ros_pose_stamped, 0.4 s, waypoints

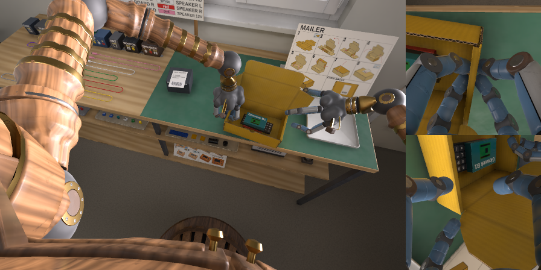R 686 -218 887, 15 75 -64, 79 30 54, 83, tips 0 -51 179, 50 0 178, -1 52 180, -42 0 177. L 654 46 826, 6 -10 -99, -70 71 -11, 14, tips 0 18 176, 17 1 176, 3 -16 176, -15 0 175. Base. Camera 103 16 1538, 50 14 -86, 26 -97 0
right_pose: {position: {x: 0.6863, y: -0.2182, z: 0.8873}, orientation: {x: -0.432, y: -0.796, z: -0.406, w: 0.123}}
right_gripper: {position: 0.0828}
right_thumb: {thumb_x: 0.0000, thumb_y: -0.0508, thumb_z: 0.1793}
right_index: {index_x: 0.0499, index_y: 0.0004, index_z: 0.1784}
right_middle: {middle_x: -0.0010, middle_y: 0.0516, middle_z: 0.1795}
right_ring: {ring_x: -0.0425, ring_y: 0.0003, ring_z: 0.1775}
left_pose: {position: {x: 0.6539, y: 0.0464, z: 0.8262}, orientation: {x: -0.379, y: 0.924, z: -0.057, w: 0.007}}
left_gripper: {position: 0.0139}
left_thumb: {thumb_x: 0.0000, thumb_y: 0.0176, thumb_z: 0.1763}
left_index: {index_x: 0.0168, index_y: 0.0012, index_z: 0.1757}
left_middle: {middle_x: 0.0032, middle_y: -0.0158, middle_z: 0.1758}
left_ring: {ring_x: -0.0147, ring_y: 0.0000, ring_z: 0.1751}
base: {forward: 0.0000, left: 0.0000, turn_left: 0.000}

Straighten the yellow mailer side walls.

right_pose: {position: {x: 0.7160, y: -0.2505, z: 0.8805}, orientation: {x: -0.389, y: -0.817, z: -0.401, w: 0.141}}
right_gripper: {position: 0.0793}
right_thumb: {thumb_x: 0.0000, thumb_y: -0.0498, thumb_z: 0.1783}
right_index: {index_x: 0.0503, index_y: 0.0004, index_z: 0.1785}
right_middle: {middle_x: 0.0001, middle_y: 0.0487, middle_z: 0.1785}
right_ring: {ring_x: -0.0484, ring_y: -0.0002, ring_z: 0.1785}
left_pose: {position: {x: 0.6540, y: 0.0468, z: 0.8272}, orientation: {x: -0.409, y: 0.911, z: -0.057, w: 0.005}}
left_gripper: {position: 0.0000}
left_thumb: {thumb_x: 0.0030, thumb_y: 0.0044, thumb_z: 0.1692}
left_index: {index_x: 0.0011, index_y: 0.0056, index_z: 0.1660}
left_middle: {middle_x: -0.0121, middle_y: -0.0003, middle_z: 0.1662}
left_ring: {ring_x: -0.0072, ring_y: -0.0022, ring_z: 0.1709}
base: {forward: 0.0001, left: 0.0001, turn_left: 0.000}
